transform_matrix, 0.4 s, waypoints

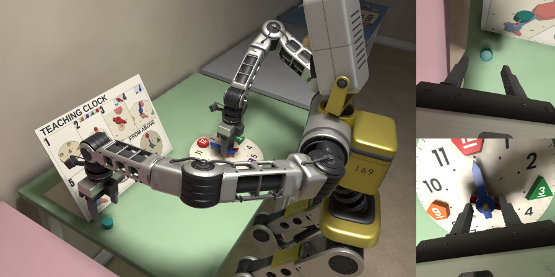R 350 -80 47, 0 0 -100, -17 -99 0, 50. L 565 364 82, 0 0 -100, -20 -98 0, 62. Base. Camera 117 924 845, 24 -77 -60, -93 -35 8
right matrix: 0.985 -0.171 -0.001 0.350 -0.171 -0.985 -0.002 -0.080 0.000 0.002 -1.000 0.047; gripper: 0.050
left matrix: 0.980 -0.201 -0.002 0.565 -0.201 -0.980 -0.003 0.364 -0.002 0.003 -1.000 0.082; gripper: 0.062
base: 0.000 0.000 0.000

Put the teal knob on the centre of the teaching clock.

right matrix: 0.986 -0.168 -0.004 0.350 -0.168 -0.986 -0.002 -0.082 -0.004 0.002 -1.000 0.053; gripper: 0.062
left matrix: 0.980 -0.201 -0.002 0.565 -0.201 -0.980 -0.003 0.364 -0.002 0.003 -1.000 0.076
base: -0.001 0.000 0.000
